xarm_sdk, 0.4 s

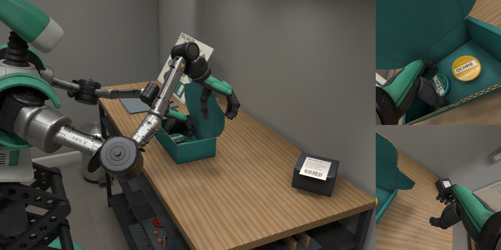R 605 -300 1015, 0 0 -100, 98 -18 0, 52, tips 15 13 124, 21 80 125, 4 80 125, -13 81 122, -28 83 109. L 603 -5 797, 0 0 -100, -100 -2 0, 88, tips 15 3 124, 21 -98 125, 4 -101 125, -13 -96 122, -28 -96 106. Base. Camera 92 -1201 1452, 38 82 -42, 91 -41 1
right.set_servo_cartesian([605.2, -300.1, 1014.7, 179.8, -0.2, 79.9])
right.set_gripper_position(464)
right.move_thumb(14.8, 12.9, 124.4)
right.move_index(21.1, 80.1, 125.3)
right.move_middle(3.9, 80.5, 125.5)
right.move_ring(-12.7, 80.6, 121.7)
right.move_little(-27.6, 82.9, 109.4)
left.set_servo_cartesian([603.0, -5.3, 797.1, 179.8, 0.1, -89.1])
left.set_gripper_position(776)
left.move_thumb(15.2, 3.1, 124.2)
left.move_index(21.0, -97.7, 125.1)
left.move_middle(4.1, -101.2, 124.7)
left.move_ring(-12.7, -96.3, 121.6)
left.move_little(-28.2, -96.5, 106.1)
base.move(0.0, 0.0, 0.0)

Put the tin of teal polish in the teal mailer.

right.set_servo_cartesian([605.5, -300.1, 1014.5, 179.8, -0.2, 79.9])
right.set_gripper_position(463)
right.move_thumb(14.3, 12.7, 124.1)
right.move_index(21.0, 80.4, 125.7)
right.move_middle(3.9, 80.6, 125.5)
right.move_ring(-12.6, 81.2, 121.7)
right.move_little(-27.6, 83.0, 109.4)
left.set_servo_cartesian([603.2, -5.2, 808.1, 179.5, 0.1, -89.1])
left.set_gripper_position(764)
left.move_thumb(14.9, 3.8, 124.1)
left.move_index(21.0, -97.5, 125.2)
left.move_middle(4.2, -99.5, 125.7)
left.move_ring(-12.6, -96.3, 121.5)
left.move_little(-28.2, -97.6, 106.0)
